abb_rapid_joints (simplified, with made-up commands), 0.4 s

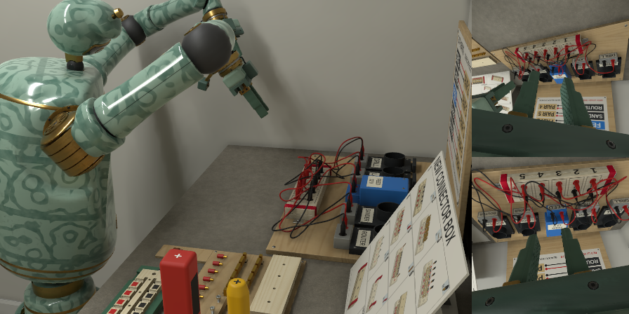R joints 137 15 -102 103 124 -110 140, 527 -54 245, 54 -20 -82, 34 94 -1, 28. L joints 135 53 -93 99 149 -90 12, 522 183 314, 24 -51 -82, 90 44 -1, 28. Torso joints 242. Base. Camera 145 -1359 625, 22 91 -34, 97 -24 -3
T_ROB_R: MoveAbsJ [137.1,14.8,-101.6,103.1,124.1,-110.1,139.8], v10, fine, tool0;
T_ROB_R: g_MoveTo 28.2;
T_ROB_L: MoveAbsJ [134.6,53.2,-93.5,98.6,149.3,-90.2,11.7], v10, fine, tool0;
T_ROB_L: g_MoveTo 28.2;
Set_torso [241.7];
Set_base [0.0,0.0,0.0];

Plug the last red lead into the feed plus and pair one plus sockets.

Stop;
